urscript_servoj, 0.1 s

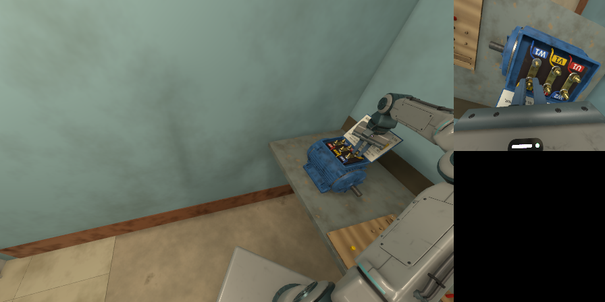R joints 36 51 46 70 -35 73 -144, 671 -131 211, 0 0 -100, 47 88 0, 12. Torso joints 544. Base. Camera -2 181 748, 64 26 -73, 38 -92 0
servoj([0.6286, 0.8847, 0.7969, 1.2198, -0.6151, 1.2730, -2.5061])
rq_move(226)
set_torso([0.544])
set_base([0.000, 0.000, 0.0000])

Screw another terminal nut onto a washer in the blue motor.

servoj([0.5781, 0.8458, 0.6817, 1.2251, -0.5217, 1.2390, -2.0245])
rq_move(254)
set_base([0.000, 0.000, -0.0004])
